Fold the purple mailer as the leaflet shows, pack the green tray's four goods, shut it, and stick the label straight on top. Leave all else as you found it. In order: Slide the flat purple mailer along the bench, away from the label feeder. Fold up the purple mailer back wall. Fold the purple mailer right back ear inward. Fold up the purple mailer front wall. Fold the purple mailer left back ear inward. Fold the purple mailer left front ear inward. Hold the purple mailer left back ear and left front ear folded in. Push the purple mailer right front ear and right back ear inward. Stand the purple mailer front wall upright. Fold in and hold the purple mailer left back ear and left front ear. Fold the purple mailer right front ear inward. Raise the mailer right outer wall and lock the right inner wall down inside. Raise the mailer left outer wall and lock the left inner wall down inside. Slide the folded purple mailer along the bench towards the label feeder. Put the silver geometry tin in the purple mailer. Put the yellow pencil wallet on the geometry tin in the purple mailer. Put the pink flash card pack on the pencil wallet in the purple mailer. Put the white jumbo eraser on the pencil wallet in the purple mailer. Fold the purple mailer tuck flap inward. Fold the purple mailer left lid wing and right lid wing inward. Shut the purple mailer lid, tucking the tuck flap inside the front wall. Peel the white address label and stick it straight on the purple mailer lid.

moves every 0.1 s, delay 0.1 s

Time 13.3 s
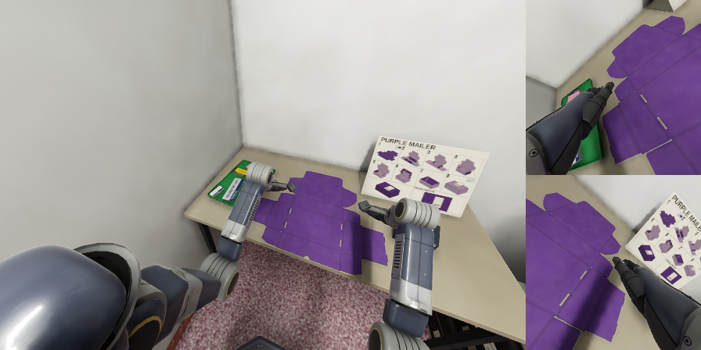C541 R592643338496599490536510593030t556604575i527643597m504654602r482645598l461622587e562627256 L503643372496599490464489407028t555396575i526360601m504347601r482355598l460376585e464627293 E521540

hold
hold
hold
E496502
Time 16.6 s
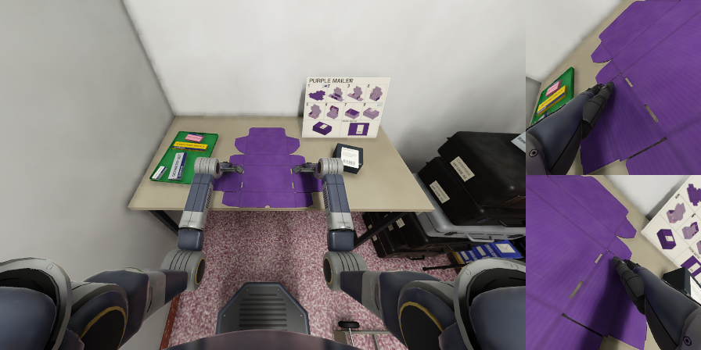C553 R546665362500600490501510599030t556604575i527643597m504655600r482645598l461622587e547630264 L452665363500600491499491400031t555396575i527356595m504345600r482355597l460376585e443630264 E500552

R499500462m501496504 L499500462i499502504
R497500464 L497500463i500501502m500503504
R495501465m501497504 L495500465
R492501465m501497504 L492500465
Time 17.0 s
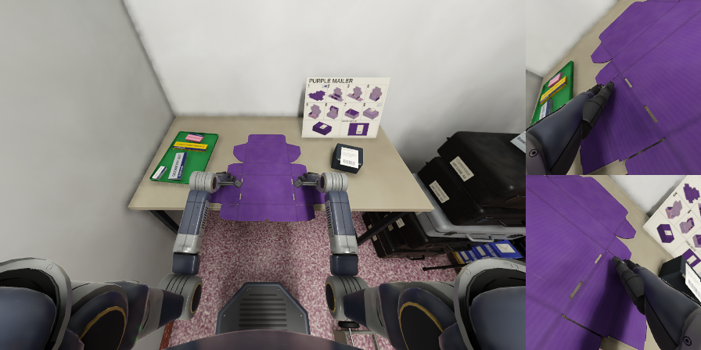C552 R545665347500600490501510600030t556604575i527643597m504654601r482645598l460622587e547633250 L451665348500600491499491400030t555396575i527357597m504345601r482355597l460376585e442633251 E500552

R490500467499499500500 L490501466m500504504
R493500478m501497504 L493501478
R497501491m501496504l499502497 L497500492
hold
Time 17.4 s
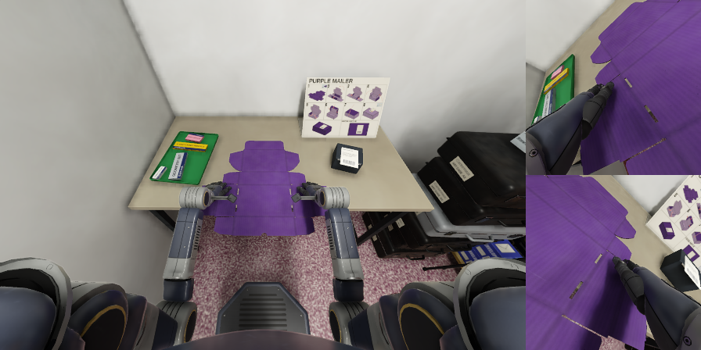C552 R542665337500600490501510600030t556604575i527643597m504654601r482645598l460622587e547634242 L448665337500600491499491400030t555396575i527357597m504346602r482355597l460376585e442634242 E500552

L500501500
R500499499l500502498 L500500499499499500500
R500492501 L500492502
R500483506499500501500l500502497 L501482505
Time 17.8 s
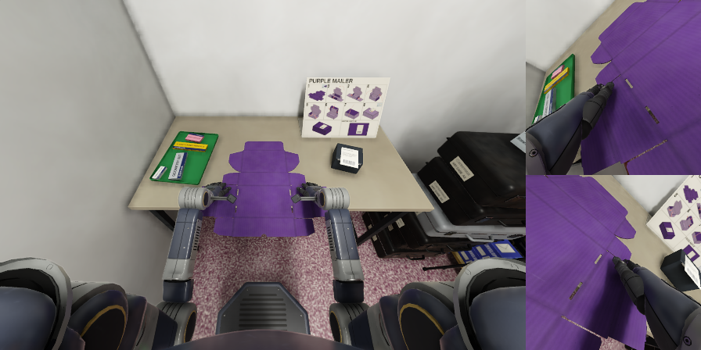C552 R542665337500600490501510600030t556604575i527643597m504653602r482645598l460622586e547634242 L448665337500600491500491400029t555396575i527357597m505347602r482355597l460376585e441634243 E500552

R501479511498503505500m500500501l500502498 L506473504500504499500m499500500
R503480514496506510500m499502498 L514469499500508499500m500498498
R504482515495507513500m499502497 L523476496501512500500
R505482515495508514500 L532487495501515500500
